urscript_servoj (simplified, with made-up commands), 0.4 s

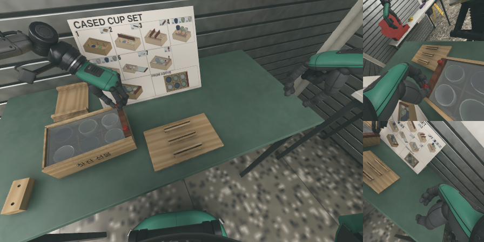R joints 105 108 -83 134 97 -64 2, 380 -330 1001, 0 1 -100, 91 42 1, 30, tips 15 24 124, 24 69 125, 7 69 125, -10 40 66, -21 39 60. L joints 103 52 -105 88 136 -69 -82, 490 161 896, -3 -8 -100, 26 96 -9, 5, tips 16 -39 123, 23 -59 125, 5 -59 125, -9 -42 57, -20 -38 54. Torso joints 218. Base. Camera 146 -9 1257, 58 -7 -81, -10 -99 2
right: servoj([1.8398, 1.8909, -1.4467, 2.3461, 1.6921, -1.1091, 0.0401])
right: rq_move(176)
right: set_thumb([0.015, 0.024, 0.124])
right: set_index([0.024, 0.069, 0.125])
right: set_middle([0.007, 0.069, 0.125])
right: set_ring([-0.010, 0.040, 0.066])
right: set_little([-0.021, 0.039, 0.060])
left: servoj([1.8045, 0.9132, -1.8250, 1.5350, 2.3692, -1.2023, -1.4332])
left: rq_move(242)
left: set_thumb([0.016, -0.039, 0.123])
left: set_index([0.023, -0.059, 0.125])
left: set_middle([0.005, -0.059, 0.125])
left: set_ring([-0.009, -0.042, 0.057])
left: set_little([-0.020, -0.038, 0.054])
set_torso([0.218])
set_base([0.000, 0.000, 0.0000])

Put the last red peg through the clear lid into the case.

right: servoj([1.8422, 1.8908, -1.4435, 2.3460, 1.6946, -1.1125, 0.0406])
right: rq_move(177)
right: set_index([0.024, 0.068, 0.125])
right: set_little([-0.021, 0.039, 0.059])
left: servoj([1.8152, 0.9102, -1.8518, 1.5349, 2.3806, -1.1874, -1.4476])
left: rq_move(255)
left: set_thumb([0.016, -0.054, 0.117])
left: set_index([0.022, -0.051, 0.122])
left: set_middle([0.005, -0.049, 0.120])
left: set_ring([-0.010, -0.041, 0.057])
left: set_little([-0.020, -0.038, 0.055])
set_torso([0.217])
set_base([0.000, 0.000, 0.0002])
